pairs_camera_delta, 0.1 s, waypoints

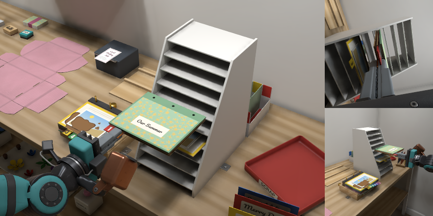R -109 62 1008, 59 -51 63, -2 -78 -62, 1. Base. Camera 884, -2 -78 -62

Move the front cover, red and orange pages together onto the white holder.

position x=+5 y=+2 z=-3 rotation rx=+0.1 ry=+0.2 rz=+0.3 grip=-1 | base forward=+0 left=+0 turn_left=+0.0
